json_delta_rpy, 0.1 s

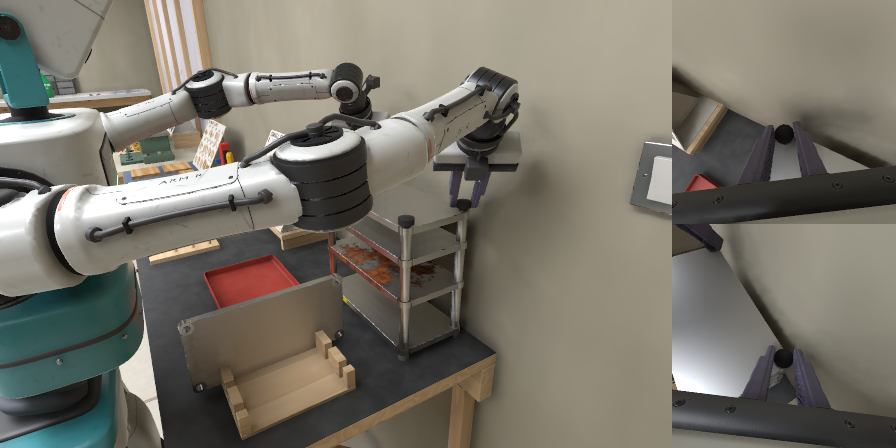R 723 -131 320, 37 49 -79, 80 -60 -1, 28. L 714 170 320, 47 33 -82, 58 -82 0, 28. Base. Camera 192 -678 582, 39 84 -38, 89 -44 -5

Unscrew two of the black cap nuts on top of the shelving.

{"right": {"rotation": {"roll": 0.1, "pitch": 0.1, "yaw": 0.2}, "grip": 0.30}, "left": {"grip": 0.34}}
